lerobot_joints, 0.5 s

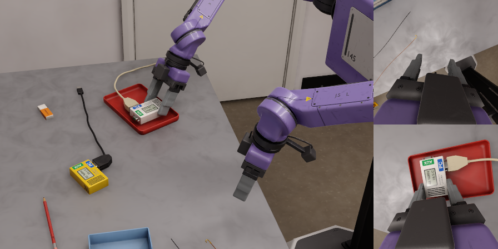R joints 99 69 64 109 55 54 -159, 564 -302 30, 49 12 -87, 23 -97 0, 54. L joints 131 38 42 104 -46 -60 17, 537 162 124, 18 -18 -97, -71 -70 0, 67. Torso joints 741. Camera 1067 1011 1012, -33 -73 -60, -92 40 2
{"right_j1.pos": 99.2, "right_j2.pos": 69.1, "right_j3.pos": 63.7, "right_j4.pos": 109.2, "right_j5.pos": 55.2, "right_j6.pos": 53.9, "right_j7.pos": -158.6, "right_grip.pos": 58, "left_j1.pos": 130.9, "left_j2.pos": 38.0, "left_j3.pos": 42.4, "left_j4.pos": 104.1, "left_j5.pos": -46.3, "left_j6.pos": -60.1, "left_j7.pos": 17.5, "left_grip.pos": 72, "t1.pos": 741.0}

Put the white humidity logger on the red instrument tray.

{"right_j1.pos": 98.6, "right_j2.pos": 68.7, "right_j3.pos": 63.4, "right_j4.pos": 108.8, "right_j5.pos": 54.7, "right_j6.pos": 53.0, "right_j7.pos": -157.7, "right_grip.pos": 47, "left_j1.pos": 130.9, "left_j2.pos": 38.0, "left_j3.pos": 42.5, "left_j4.pos": 104.0, "left_j5.pos": -46.3, "left_j6.pos": -60.1, "left_j7.pos": 17.4, "left_grip.pos": 72, "t1.pos": 740.9}
